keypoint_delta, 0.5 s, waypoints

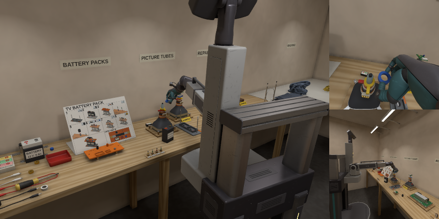R 35 585 1691, -36 93 -9, -27 -1 96, 12, tips 17 26 104, 17 72 105, 7 33 75, -8 29 68, -17 31 60. Base. Camera 1603, 1 35 94, 100 -2 0

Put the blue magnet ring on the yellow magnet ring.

R479499493500499507506500484t500503499i500497499m500500501r500500499l501500502 B500500500
